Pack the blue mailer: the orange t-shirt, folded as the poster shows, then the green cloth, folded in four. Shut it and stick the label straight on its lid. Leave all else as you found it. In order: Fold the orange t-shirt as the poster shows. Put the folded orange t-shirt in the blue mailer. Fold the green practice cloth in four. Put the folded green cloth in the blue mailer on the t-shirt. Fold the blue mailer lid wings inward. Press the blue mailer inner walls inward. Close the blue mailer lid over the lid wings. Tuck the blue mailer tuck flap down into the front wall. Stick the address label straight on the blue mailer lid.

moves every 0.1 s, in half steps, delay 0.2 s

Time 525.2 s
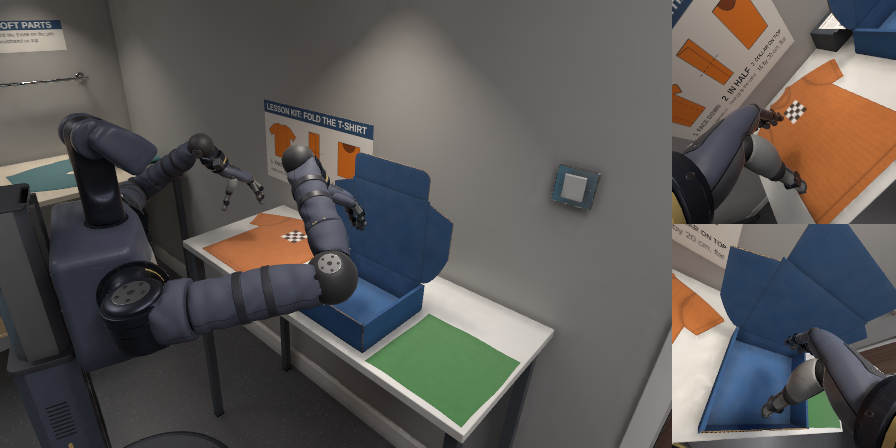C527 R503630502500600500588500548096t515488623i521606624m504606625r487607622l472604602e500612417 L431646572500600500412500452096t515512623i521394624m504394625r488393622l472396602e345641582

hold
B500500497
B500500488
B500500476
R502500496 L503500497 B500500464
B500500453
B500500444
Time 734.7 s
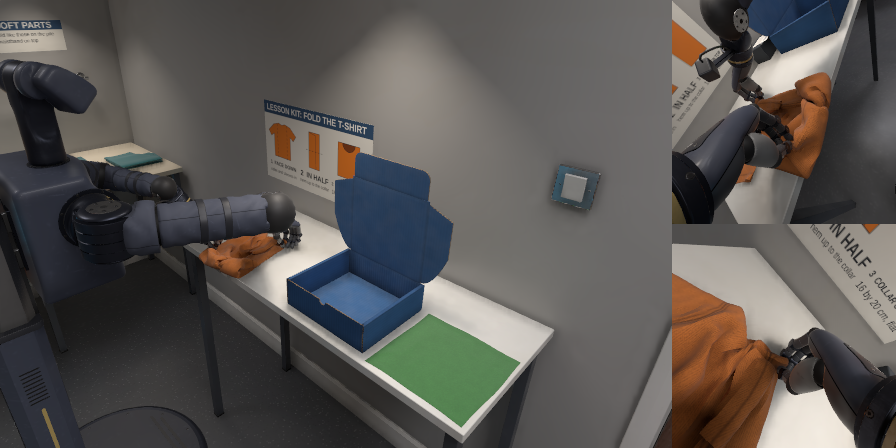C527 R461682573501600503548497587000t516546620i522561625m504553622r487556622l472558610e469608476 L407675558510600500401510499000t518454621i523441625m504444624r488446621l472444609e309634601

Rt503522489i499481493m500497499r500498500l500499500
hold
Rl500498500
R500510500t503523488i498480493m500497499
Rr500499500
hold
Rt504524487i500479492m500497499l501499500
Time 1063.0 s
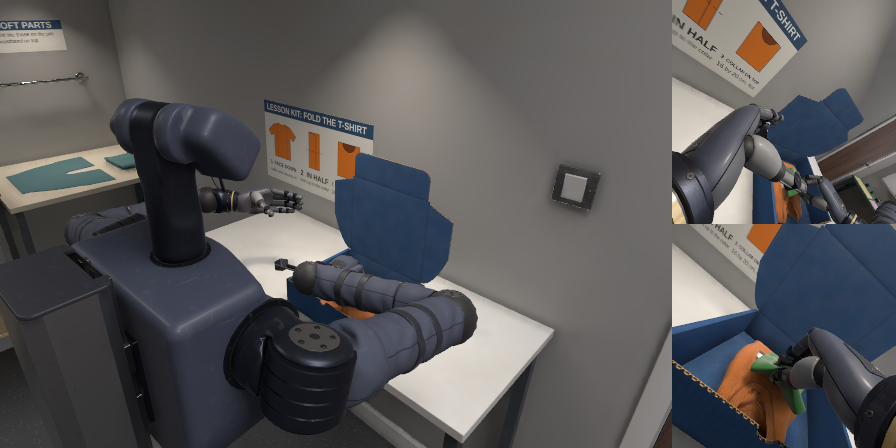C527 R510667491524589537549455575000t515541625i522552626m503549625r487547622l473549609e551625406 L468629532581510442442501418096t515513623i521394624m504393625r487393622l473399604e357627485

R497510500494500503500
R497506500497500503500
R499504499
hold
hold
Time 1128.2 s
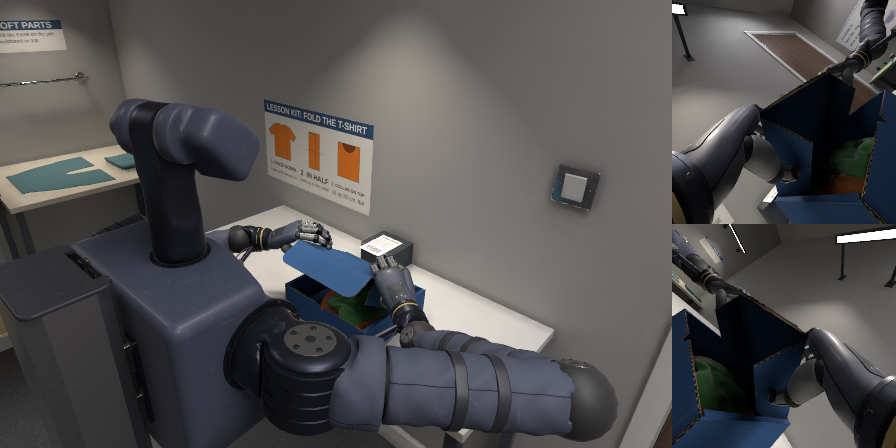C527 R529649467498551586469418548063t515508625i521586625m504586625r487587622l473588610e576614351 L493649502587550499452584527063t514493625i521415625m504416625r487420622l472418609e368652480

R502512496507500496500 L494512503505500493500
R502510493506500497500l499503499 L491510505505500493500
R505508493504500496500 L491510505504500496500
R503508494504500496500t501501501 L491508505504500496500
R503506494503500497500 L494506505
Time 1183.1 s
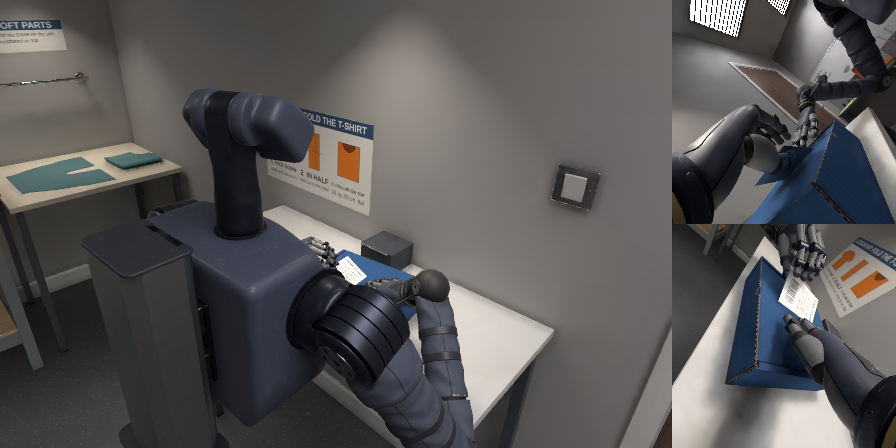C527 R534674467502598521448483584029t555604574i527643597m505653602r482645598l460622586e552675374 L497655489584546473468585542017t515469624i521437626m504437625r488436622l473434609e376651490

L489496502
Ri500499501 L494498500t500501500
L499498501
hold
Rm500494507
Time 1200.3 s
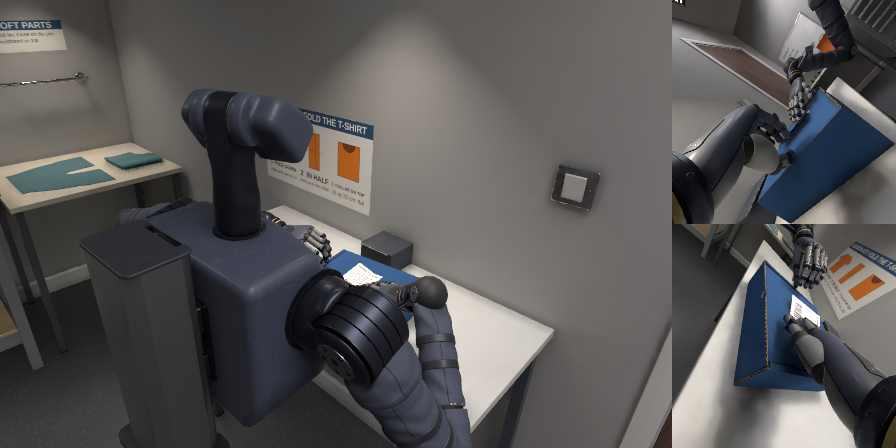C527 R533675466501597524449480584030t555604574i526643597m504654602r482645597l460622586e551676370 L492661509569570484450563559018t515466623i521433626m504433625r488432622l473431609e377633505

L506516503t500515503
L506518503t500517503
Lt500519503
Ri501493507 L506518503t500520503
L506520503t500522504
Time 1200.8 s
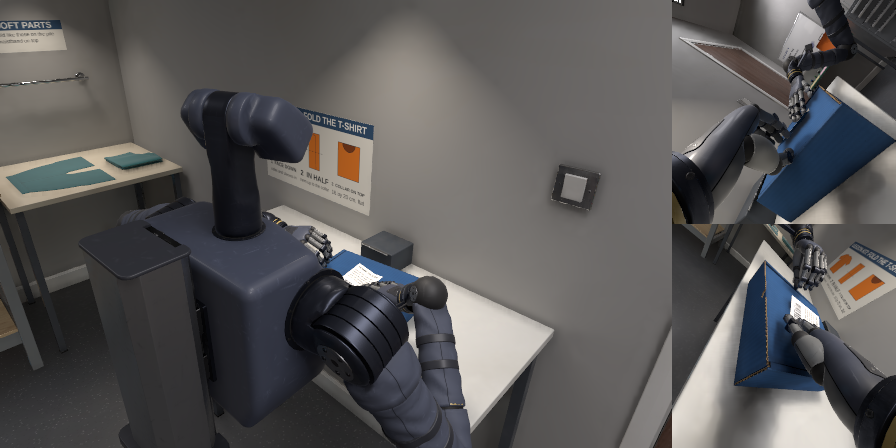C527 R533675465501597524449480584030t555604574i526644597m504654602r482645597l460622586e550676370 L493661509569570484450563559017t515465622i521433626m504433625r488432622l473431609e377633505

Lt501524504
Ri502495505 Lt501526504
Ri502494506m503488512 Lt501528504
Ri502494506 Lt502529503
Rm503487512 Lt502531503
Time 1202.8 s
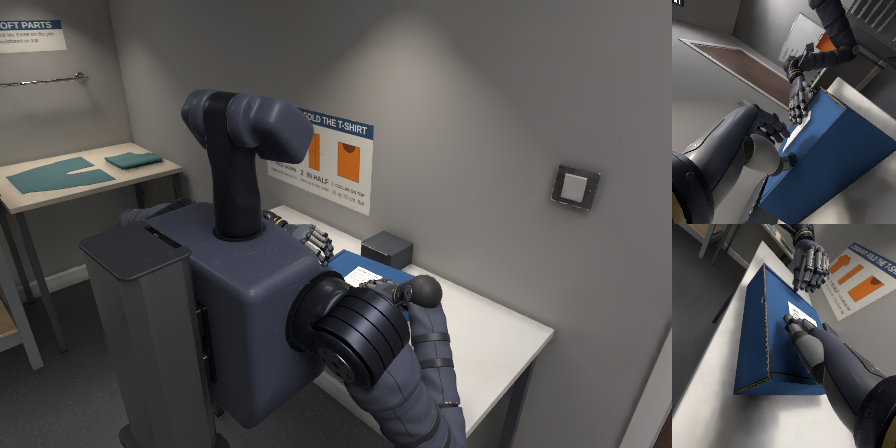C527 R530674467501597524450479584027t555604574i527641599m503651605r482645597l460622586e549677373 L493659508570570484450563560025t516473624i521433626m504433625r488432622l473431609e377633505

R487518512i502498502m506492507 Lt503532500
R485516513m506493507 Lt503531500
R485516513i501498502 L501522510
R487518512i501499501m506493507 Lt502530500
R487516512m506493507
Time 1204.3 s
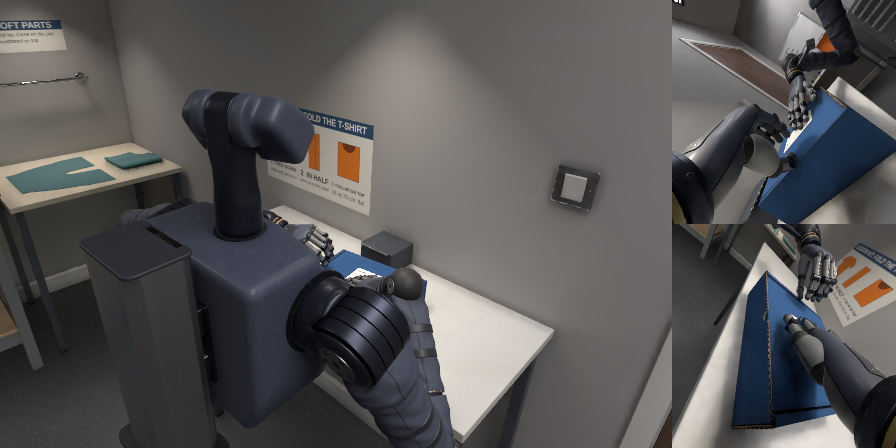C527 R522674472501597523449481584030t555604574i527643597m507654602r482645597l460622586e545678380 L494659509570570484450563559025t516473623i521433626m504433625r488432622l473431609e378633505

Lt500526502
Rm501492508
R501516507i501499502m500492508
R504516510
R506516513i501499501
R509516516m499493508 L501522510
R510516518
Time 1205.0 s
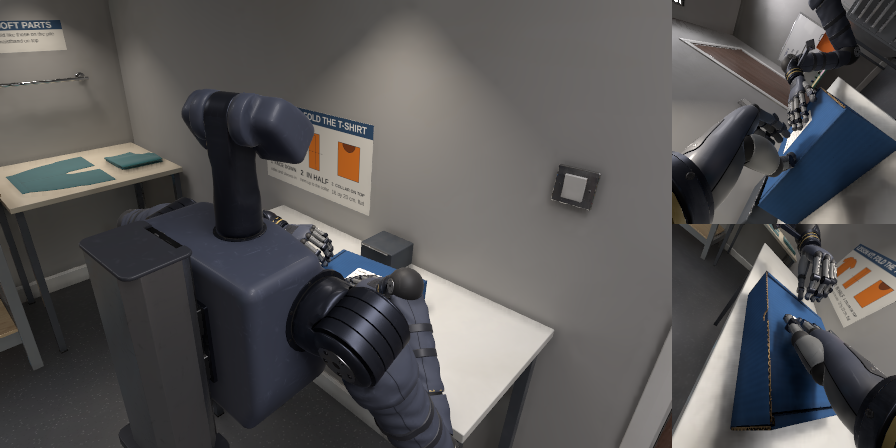C527 R522674472501597523449481584030t555604574i528644597m507653602r482645597l460622586e546678381 L493660508570570484450563559025t515472624i521433626m504433625r488432622l473431609e377633505

R510516518i499499502m497492509
R512516516
R512516516m496491510 Lt503526501
R512514516i498498502m496491510
R512514516m495491510 Lt504526501
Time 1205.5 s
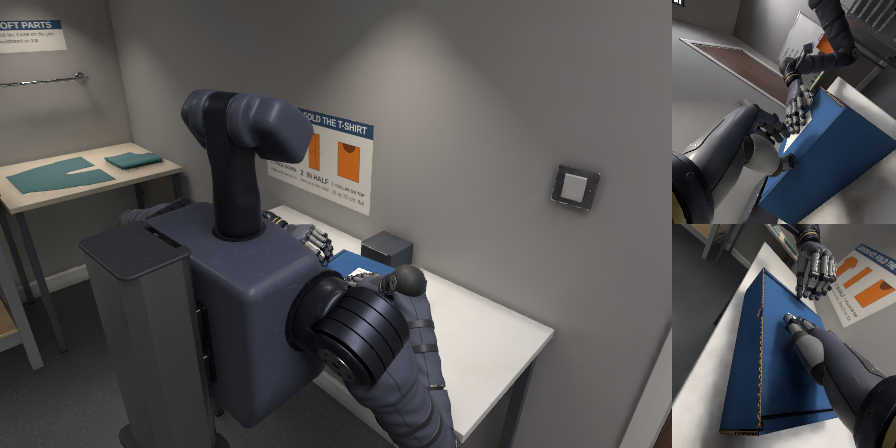C527 R524675475501597523448481583031t555604574i528645595m507655600r482645597l460622586e546678383 L493660509570570484450563559025t514473624i521433626m504433625r488432622l473431609e377633505

R512516516
R513516515i498496504
R515516516i498495505m496491510 Lt504526501
R513516518 Lt505526501
R514516512m496490510
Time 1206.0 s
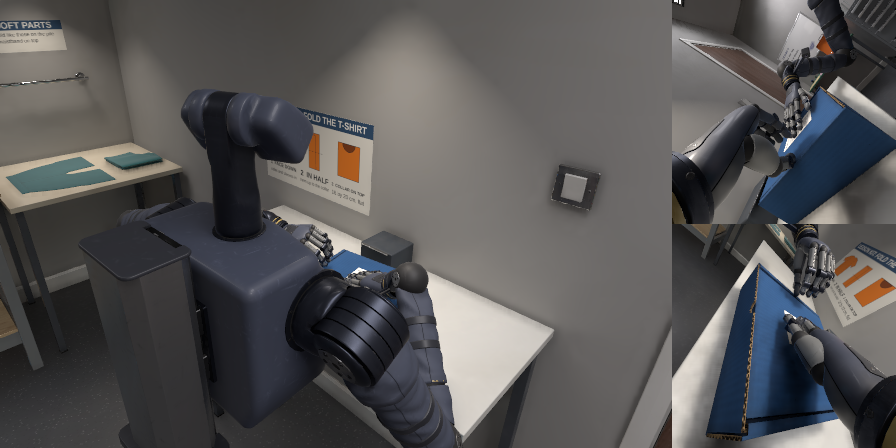C527 R526675478501597523447481583031t555604574i527645595m505656600r482645597l460622586e547677385 L493660509570570484450563559025t514473624i521433626m504433625r488432622l473431609e378633505

R515516505i499495505
R518516499i499496505 Lt505527501
R519516497i499496505m497488512 Lt506527501
R517516495m498487512
R516516494i499495506m499487513 Lt506528501
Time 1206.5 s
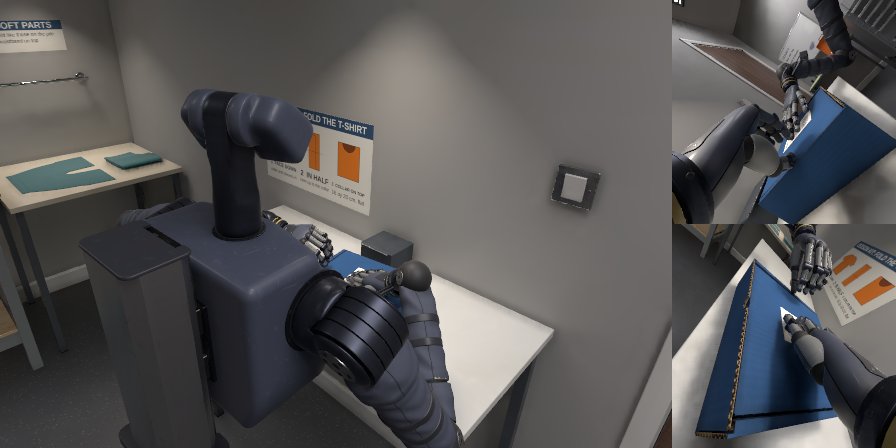C527 R528675479502597523447481583031t555604574i527645595m503655600r482645597l460622586e548676385 L493660509570570484450563559024t514472623i521433626m504433625r488432622l473431609e378633505

R517516492i499494507m499487513
R519516494m500487513
R519516494i499493507
R517518492i499493507m501486513
R516518494 Lt506528501
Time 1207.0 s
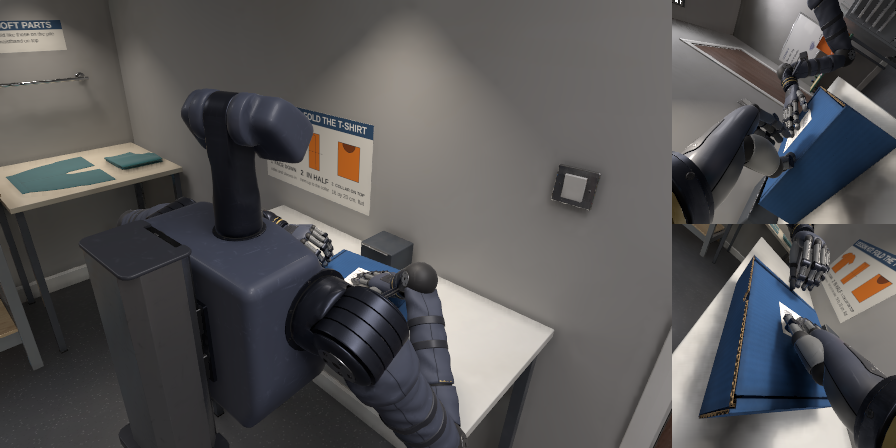C527 R531675477502597523448481583031t555604574i526645595m502654600r482645597l460622586e549676383 L493660509570570484450563559025t515472623i521433626m504433625r488432622l473431609e378633505

R516516494i500493508m501486514
R517518492m501486514 Lt507528502
R517518492m501486514
R517516492i500493507
R517516492i501493507m501486513
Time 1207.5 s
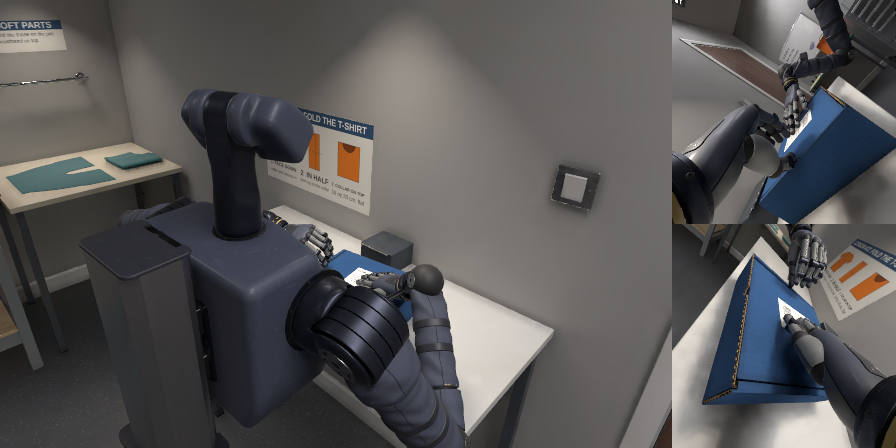C527 R533674475501597523448481583030t555604574i526644596m504654601r482645597l460622586e550676380 L493660509570570484450563559024t515472623i521433626m504433625r488432622l473431609e378633505

R517518492m501486513
R517518492i501494506 Lt507529501
R517518492
R517518492i500495506
R516518497
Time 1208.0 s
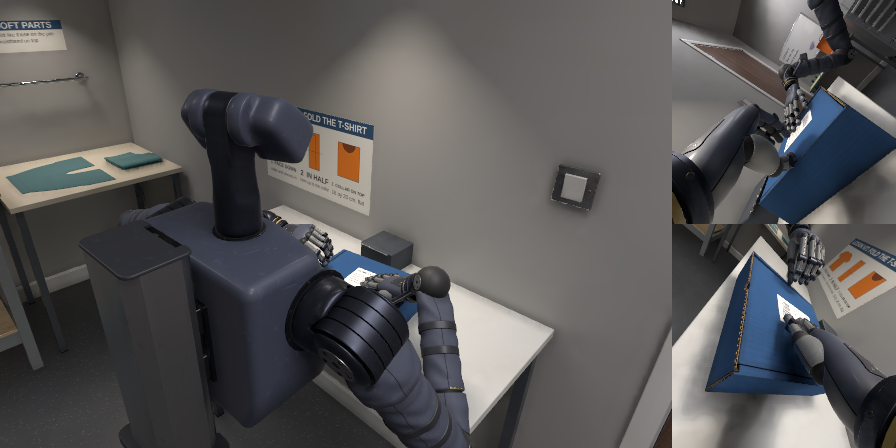C527 R536674473501597523448481583029t555604574i527643597m505653602r482645597l460622586e552675378 L493660509570570484450563559024t515472623i521433626m504433625r488432622l473431609e378633505

R515518502i499495506m499487512
R515516508i499496505
R515518511i498496505
R516518512i498495505m496487512
R516518515i497495505
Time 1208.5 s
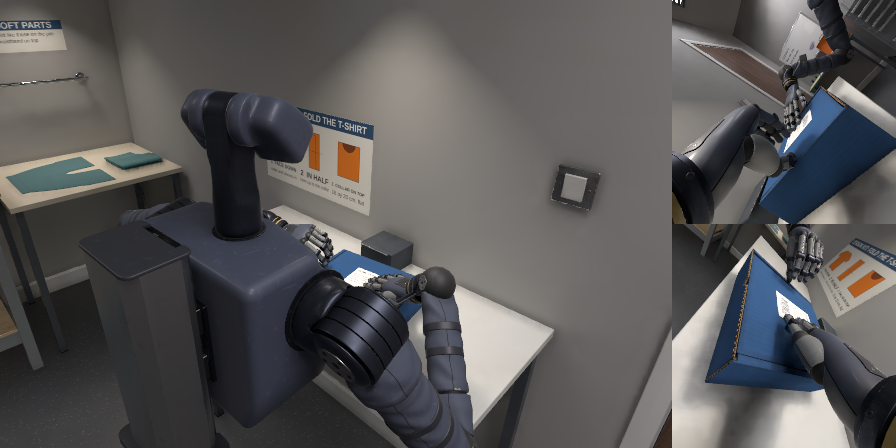C527 R538674473501597523447481583029t555604574i528643598m508653602r482645597l460622586e553675378 L493660509570570484450563559025t515472624i521433626m504433625r488432622l473431609e378633505

R516518515
R516518515i497496504m495488511
R515518516m494488511 Lt508528501
R513518515
R513520515i498497503m495489511
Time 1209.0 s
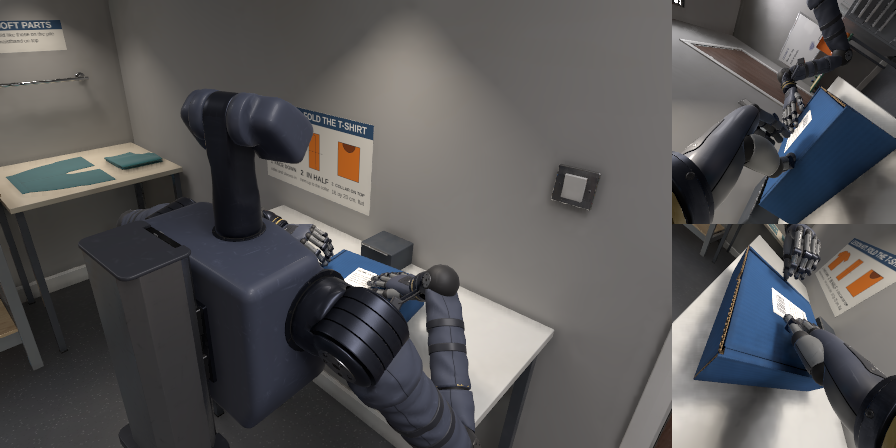C527 R541674475501597524447480583028t555604574i527642598m506652603r482645597l460622586e553674381 L493659509570570484450563560025t515473624i521433626m504433625r488432622l473431609e378633505

R516518515 Lt507528501
R511518515i499497503m496489510
R502518514i499497503m496489510
R498518513m496490510
R495518513i500498502m497491509
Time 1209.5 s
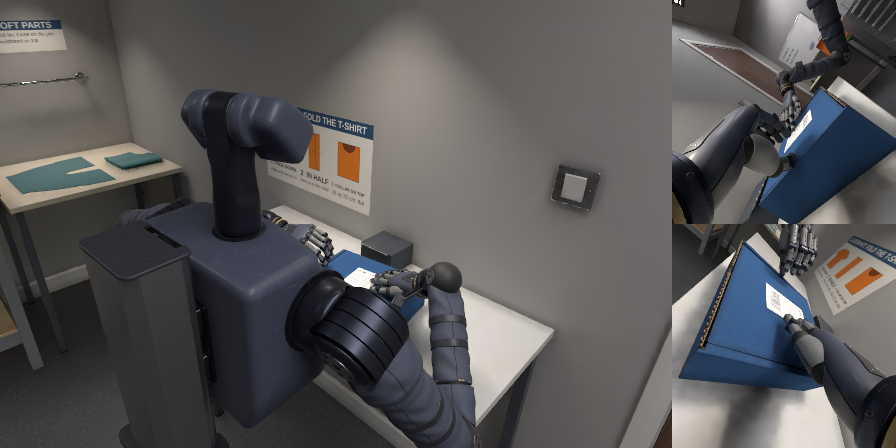C527 R542674478501597524447480583028t555604574i526642598m504652604r482645597l460622586e554674383 L493659509570570484450563560025t515473624i521433626m504433625r488432622l473431609e378633505

R492518512
R491518514i501499501m500491509
R491518514i502499501m501492508 Lt506527502
R489518512
R489518512m502492508
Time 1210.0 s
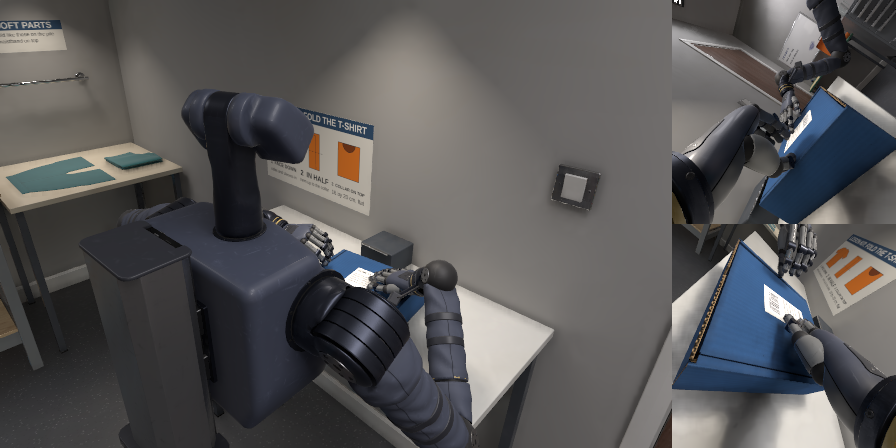C527 R540674480501597524448480583028t555604574i525642598m499652604r482645597l460622586e553674385 L493659509570570484450563560026t515473624i521433626m504433625r488432622l473431609e378633505

R489518512 L501520507t506527501
R489518512i502499502m504493507
R488516514m505493507
R488516514i502498502m506493507 L500522506t505527501
R488516511m507493507
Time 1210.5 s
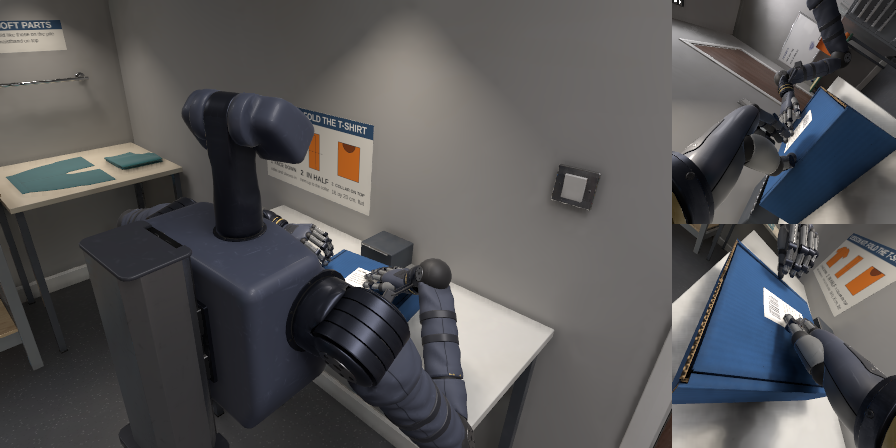C527 R538674482502597523449481584029t555604574i527644597m498652603r482645597l460622586e551674387 L493659509570570484450563559025t515473624i521433626m504433625r488432622l473431609e378633505

R488518511m507493507 Lt504527501
R487518512m508493507
R487516512i501498502m509493508
R488516511m509492508
R488518511m509492508 Lt504527500
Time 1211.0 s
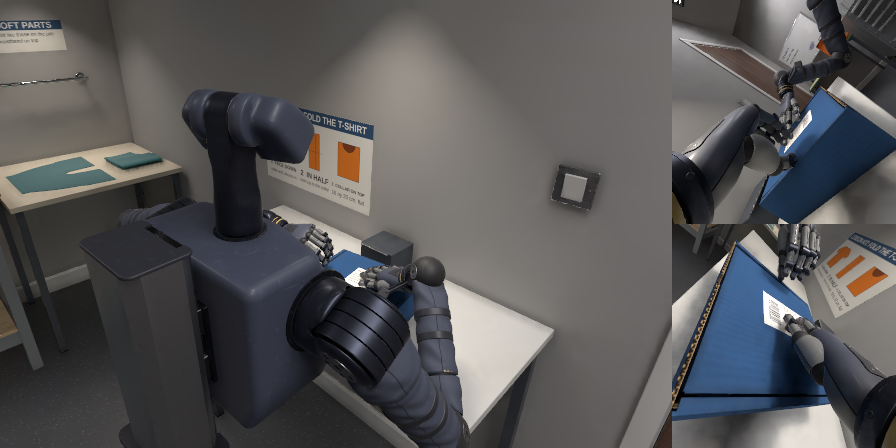C527 R535674484502597523449481584029t555604574i527644596m501653602r482645597l460622586e550674389 L493659509570570484450563559025t515473624i521433626m504433625r488432622l473431609e377633505

R488518511i501498503m508492508
R488516511 Lt503526500
R487516512i500497503
R488516511i500497503
Rm503491509
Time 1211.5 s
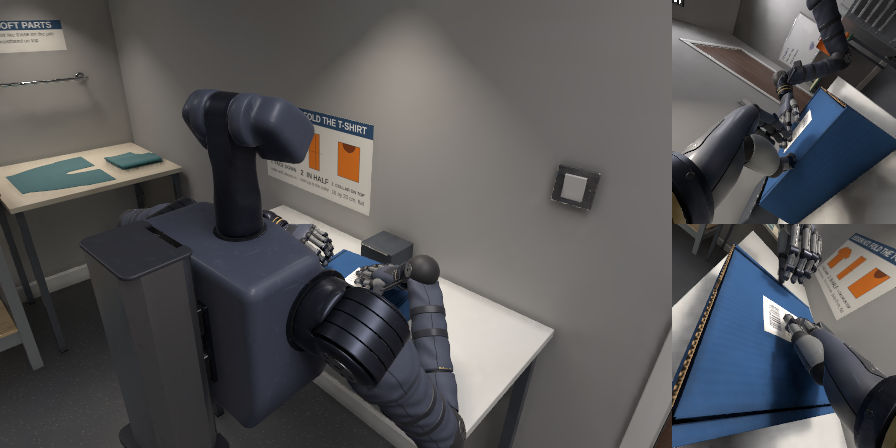C527 R533674486501597523450481584030t555604574i527644596m507654601r482645597l460622586e549675391 L493660509570570484450563559025t515473623i521433626m504433625r488432622l473431609e377633505

hold
R498518504i501497503m502492509 L501520507t503526502
L501522507
Rm501492509
Ri501498503
Rm501492508 Lt503526502
Ri501497504m500492508
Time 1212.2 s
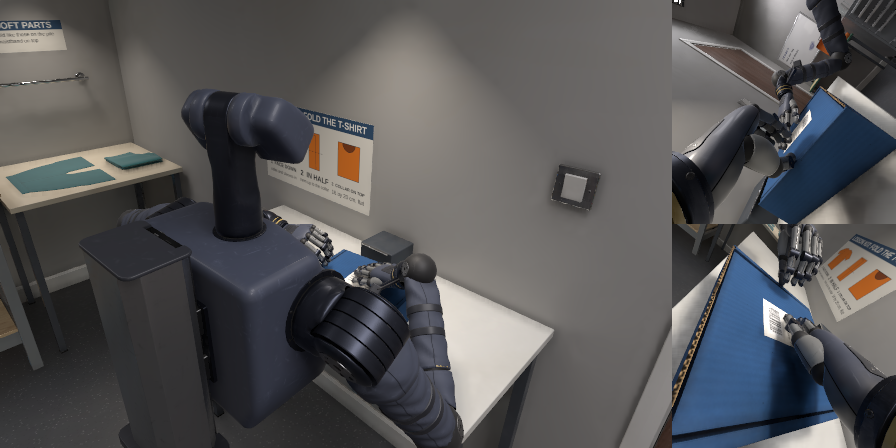C527 R532674487501597523449481584029t555604574i526643597m507654602r482645597l460622586e548675391 L493660509570570484450563559025t514473623i521433626m504433625r488432622l473431609e378633505

R498516504i501497503 L501520507t503524502m500499500
R498512504m500492509 L501514507
R498508504m500492509 L501510507t503525501i500499500r500499500l500499500
R500502503i502498503 L501504507
R500498503m500491508 L500500506t503525501m500499500r500499500l499498500
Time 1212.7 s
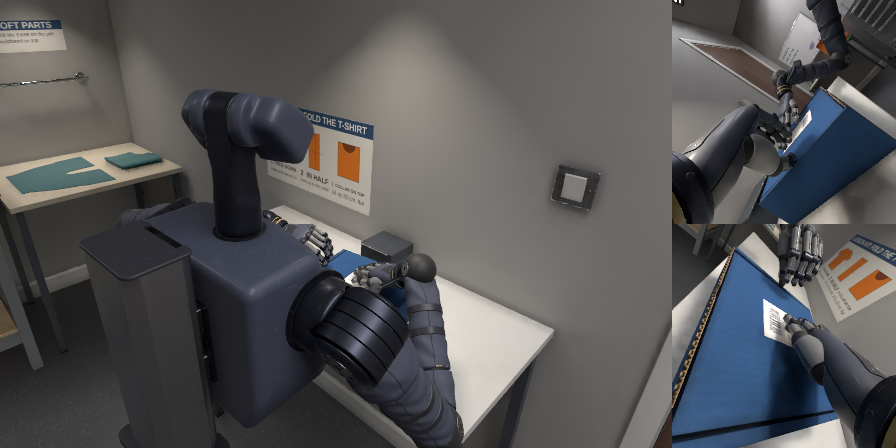C527 R532674487501597523449481584029t555604574i526643597m506653602r482645597l460622586e549674392 L493659509569570484450563559026t515473624i521433626m504432625r488432622l473431609e377633505

R500494503i501499501m500491509 L498496504
R500492503i500499501m499492507 L500492503i500499500m500499500r500499500
R500490500i499502498m499495505 L500490503t503516500m500499500l500499500
R500486500i499502497m499498502 L498488504t502515499i500496500m500496500r500495500l500496500
R501482499m499500500 L499482501t498491499i500496500m500496500
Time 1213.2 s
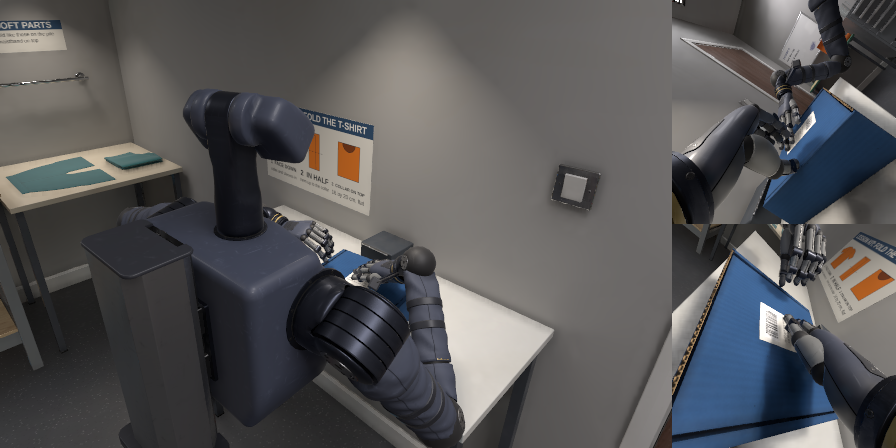C527 R531671487503598520448484584026t555604574i528641600m505648608r482645597l460622586e550673395 L493657510569570484450563559045t517491626i521431626m504431625r488431622l472429609e377631506

R502482496m500503496 L499480499t498502500i500495500m500494500r500493500l500493500
R502482496i500499500m500506494 L497480500t498501499i500495500m500495500
R502480496i500503496m500506494 L496482501t499495499i500492500m500492500r500493500l501494500
R503480494m500504496 L494482505l500495500
R503482492 L493482507t499496500i500492500m500492500r500492500l500495500
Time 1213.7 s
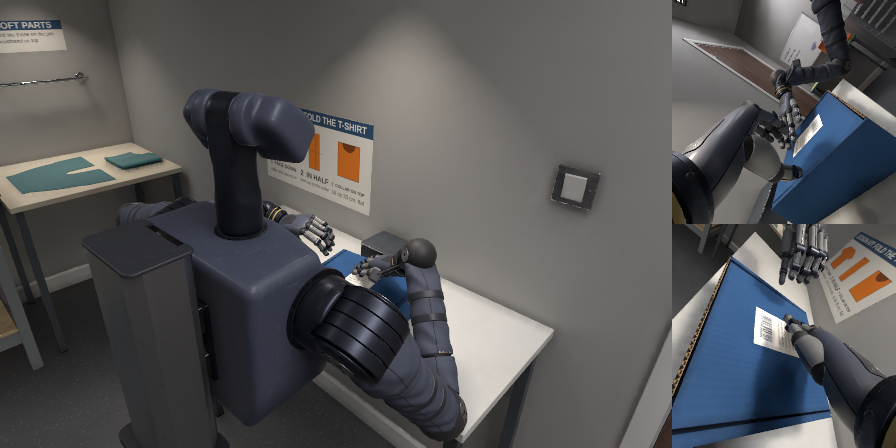C527 R532666486503598519448485584026t555604574i526639602m504651605r482645597l460622586e551671397 L493652510569570484450563559057t516496625i521425626m504424625r487423622l472421609e376628506

R503482492 L491482505m500495500
R503482489i500499500 L491482505t500507500i500493500m500493500r500492500l500495500
R505482487i500503496 L490482507t500505500i500495500
R505482487 L488482508t500507500i500493500m500493500r500494499l500492498
R505484487 L487484509t500505500r500495499l500494498
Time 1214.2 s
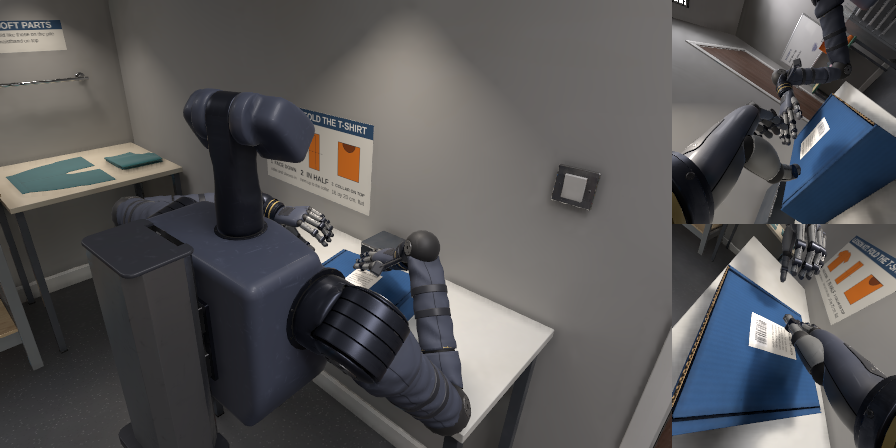C527 R533661484503598519448486584027t555604574i526639602m504653602r482645597l460622586e553669398 L491646512569570484450563559064t515493625i521414626m504414625r487413622l472413609e374623506

R506484486 L485484511t500507500i500493500m500493500r500493500l500492497
R506484486i500499500 L484486509r500495500
R505486485i501503497 L485486508t500507500i500493500m500493500r500494500l500494498
R505486485 L485486508r500496500l500497499
R506486486 L485488511t500506500i500495500m500494500r500494500l500496498
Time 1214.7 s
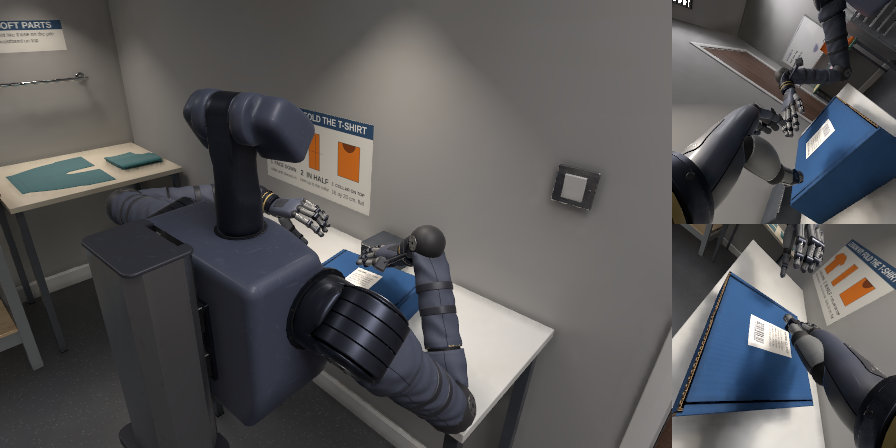C527 R534656480503598519448486584027t555604574i526639602m504653602r482645597l460622586e555668397 L486642514569570484450563559082t515502625i521404626m504405625r487404622l473403606e372618506

R506488486i500500499 L487488509
R505490487i500500499 L487490509t500504499i500496499m500495500r500495500l499496498
R505490487 L488492508
R505492487i500503496 L488492508t500504499i500497499m500496500r500496500l500497498
R503494489 L490494507l500498499
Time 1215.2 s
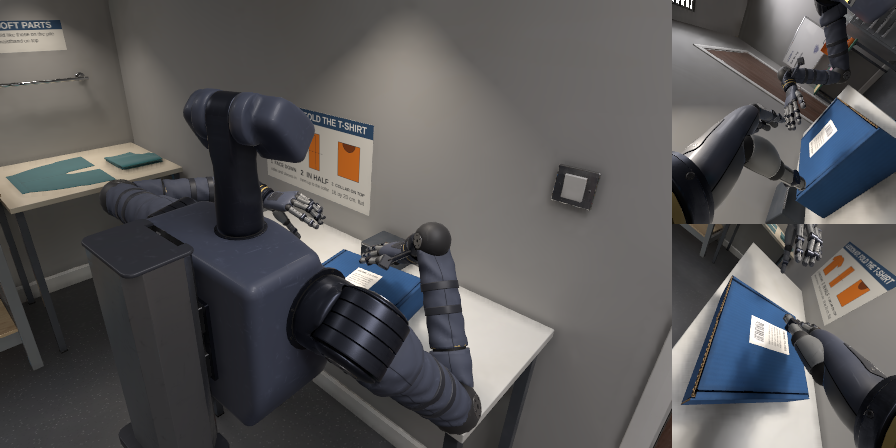C527 R536653476503598519448485584028t555604574i527640601m504653602r482645597l460622586e557667397 L483638517569570484450563559096t515509624i521397625m504397626r487396622l472398603e370612505

R503496492 L493496504
hold
hold
L500500500
hold
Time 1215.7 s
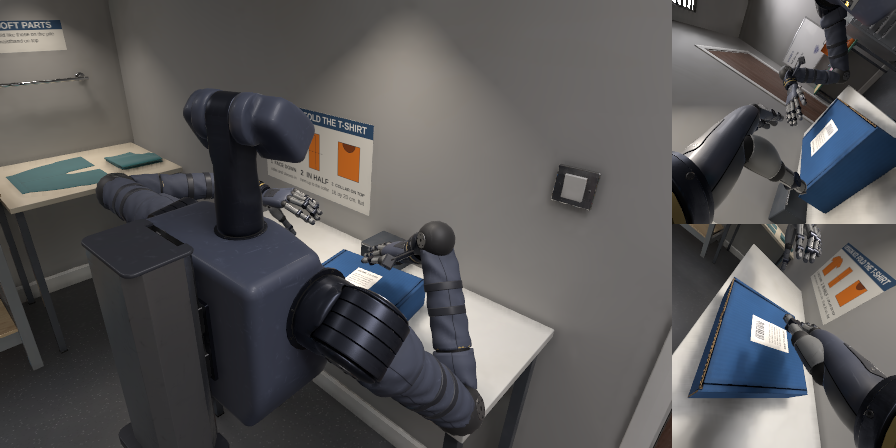C527 R537652474503598519448486584028t555604574i526640601m504653602r482645597l460622586e558667396 L481637518569570484450563559096t515512623i522395624m504394626r487393622l472395602e370609505

hold
hold
L499500499
hold
L499500499
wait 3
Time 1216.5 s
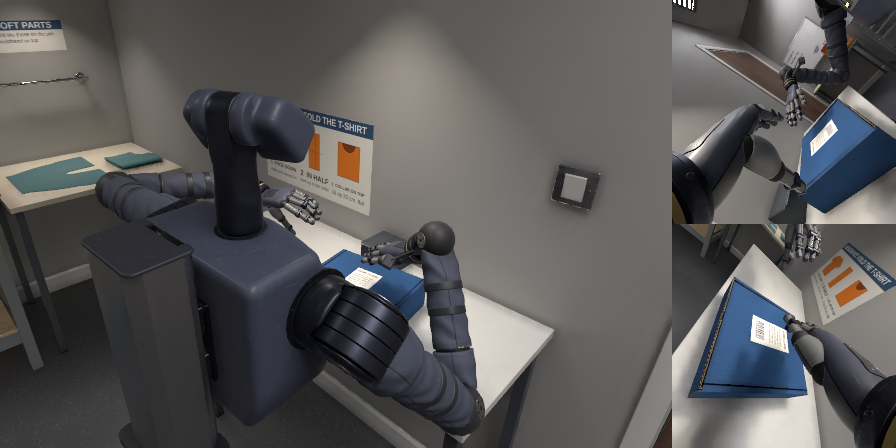C527 R537652474503598519448486584028t555604574i526640601m504653602r482645597l460622586e558667396 L480637518569570484450563559096t515512623i522395624m504394626r487393622l472395602e369608505

B493500500
B479500500
R496496496 B465500500
B455500500
B447500500
B442500500
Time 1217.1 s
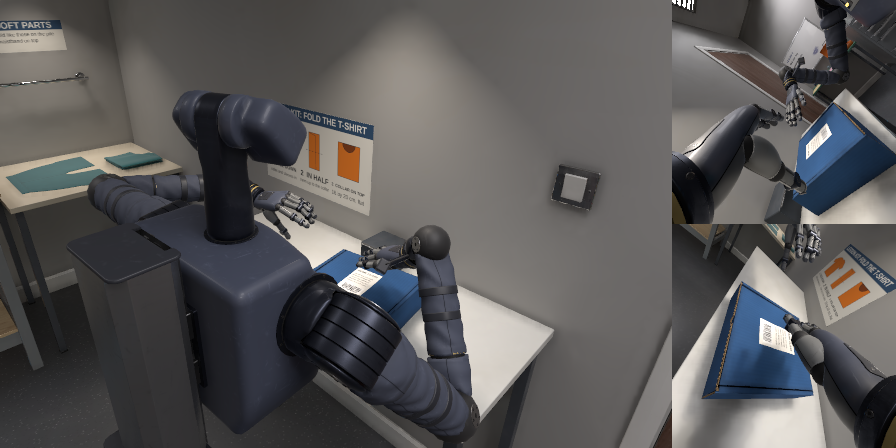C527 R529652467503598518448486584028t555604574i526640601m504653602r482645597l460622586e549667386 L473638510569570484450563559096t515512623i522395624m504394626r487393622l472395602e360608495

B442500500
B446500500
B453500500
B464500500
B477500500
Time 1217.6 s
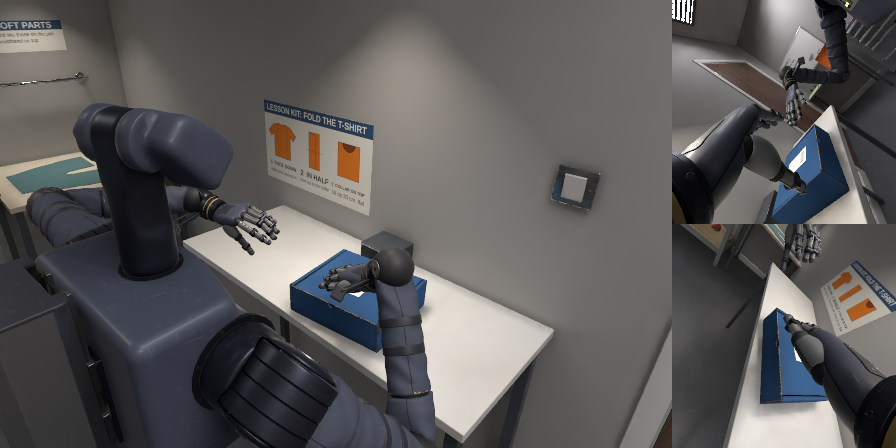C527 R508651443503598519448486584028t555604574i526641601m504653602r482645597l460622586e529667363 L452637487569570484450563559096t515512623i522395624m504394626r487393622l472395602e340608472

B490500500
hold
hold
Ri500499500
Ri500503496
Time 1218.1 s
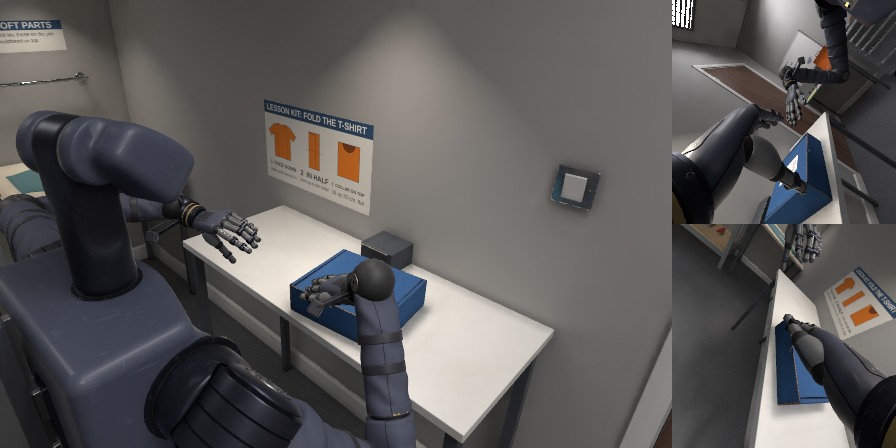C527 R503652437503598519448486584028t555604574i526641601m504653602r482645597l460622586e524667359 L447637481569570484450563559096t515512623i522395624m504394626r487393622l472395602e336608468

hold
hold
hold
Rt503498501i500501498
Rt518482511i499493507m500494506r500498502
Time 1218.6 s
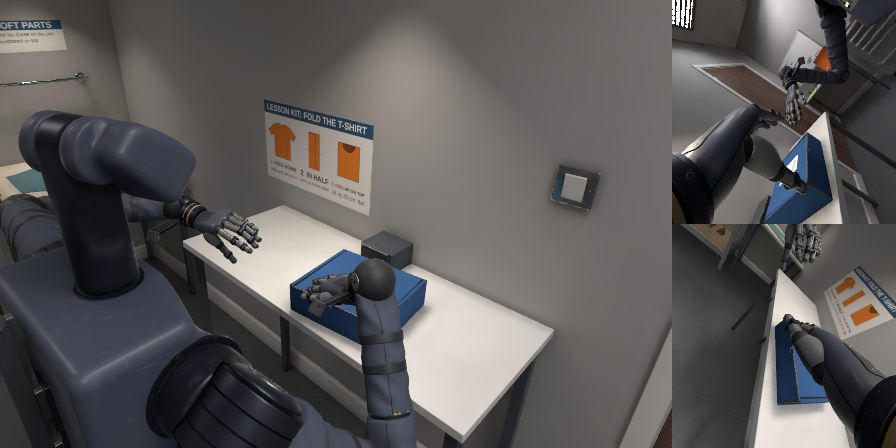C527 R503652437503598519448486584028t555604574i526641601m504653602r482645597l460622586e525667359 L447637481569570484450563559096t515512623i522395624m504394626r487393622l472395602e336608468

Rt522454529i497482515m500482515r502490510l502497503
Rt502426543i496473518m500466520r504479517l505494508
Rt459410541i496474515m500468515r504475518l509486514
Rt444427524m500473508r503473514l510486513
Rt456456506m500485503l507490508
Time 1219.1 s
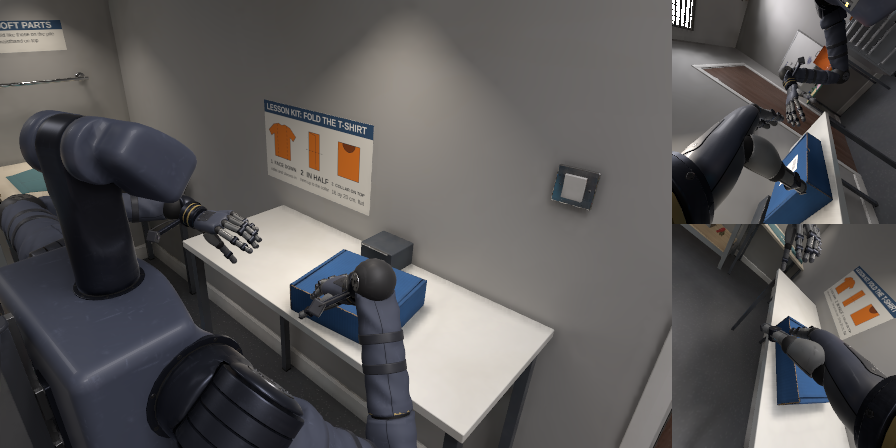C527 R503652437503598519448486584058t573549610i522616620m504628620r485630611l463618590e525667359 L447637481569570484450563559096t515512623i522395624m504394626r487393622l472395602e336608468

Rt476482498r501489504l503495503
Rt489491498l501498502
hold
Rl501498501
Rl501499500
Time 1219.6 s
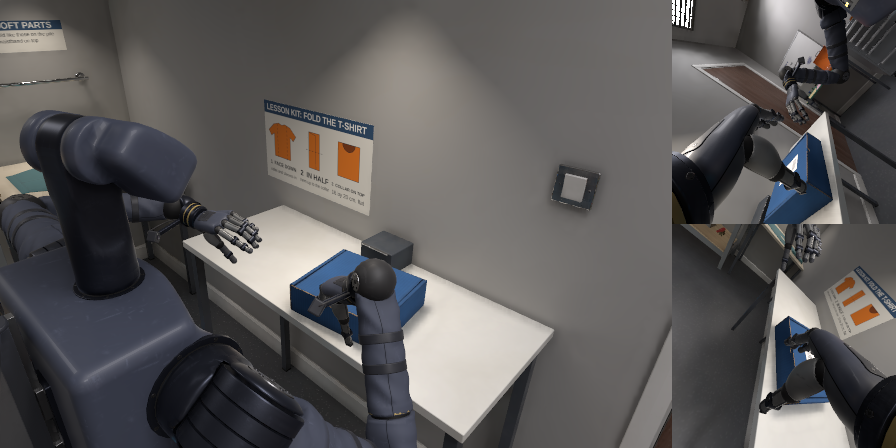C527 R503652437503598519448486584096t517490624i521605624m505607625r487607622l471605602e525667359 L447637481569570484450563559096t515512623i522395624m504394626r487393622l472395602e336608468

hold
Rl501499501
hold
hold
Rl500501499
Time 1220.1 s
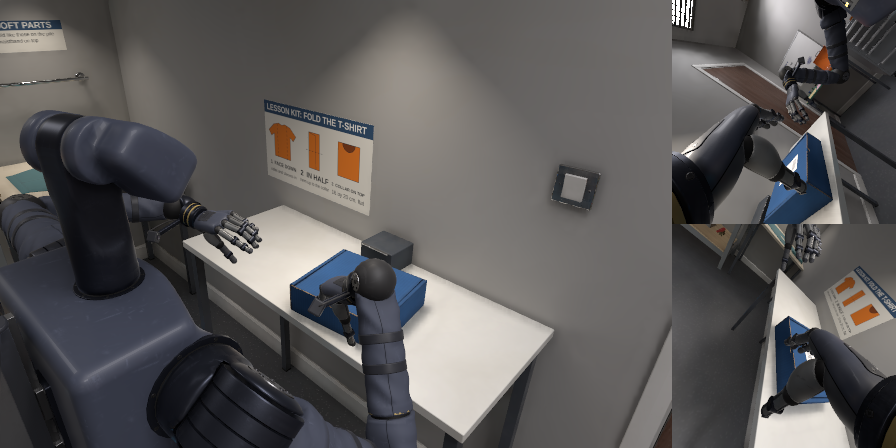C527 R503652437503598519448486584096t515488623i521605624m505607625r487606622l472603603e525667359 L447637481569570484450563559096t515512623i522395624m504394626r487393622l472395602e336608468

hold
hold
hold
hold
hold
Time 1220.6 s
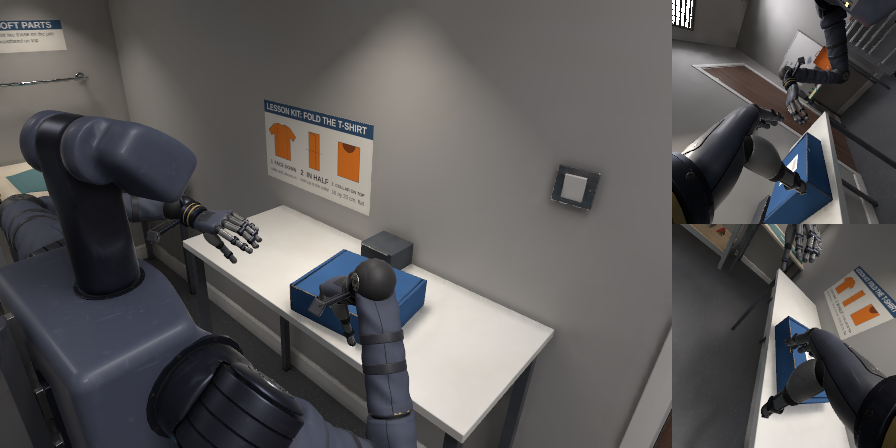C527 R503652437503598519448486584096t515488623i521605624m505607625r487606622l473601604e525667359 L447637481569570484450563559096t515512623i522395624m504394626r487393622l472395602e336608468

done
